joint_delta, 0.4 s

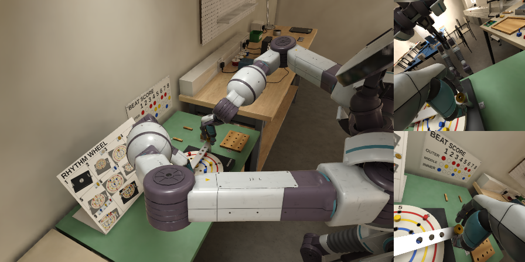R joints 124 41 -110 120 55 -93 121, 676 -153 136, -1 -2 -100, 78 -63 1, 36, tips 21 30 154, 34 86 154, 9 87 154. L joints 119 33 -105 83 125 -97 -123, 682 144 136, 1 0 -100, 99 16 1, 36, tips 21 -29 153, 33 -86 155, 9 -86 154. Torso joints 445. Base. Camera 246 748 923, 39 -70 -60, -89 -46 -4

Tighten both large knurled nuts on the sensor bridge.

R531617456537433825079499t500500500i500500500m500500500 L500605502574551745843501t500500500i500500500m500500500 T501 B500500500
